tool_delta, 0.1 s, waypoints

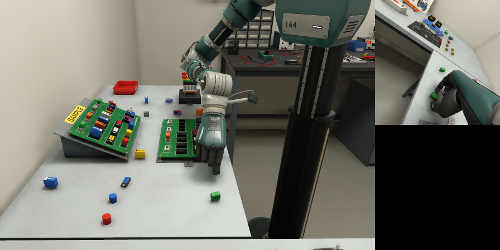R 82 432 638, 0 100 0, -14 0 -99, 13, tips 14 27 124, 15 66 125, 6 44 74, -10 40 66, -21 39 60. Base. Camera 456, 0 44 90, 100 -1 0

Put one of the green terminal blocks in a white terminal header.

R500500500499500502496t500503500i500496500m500500500r500500500l500500500 B500500500
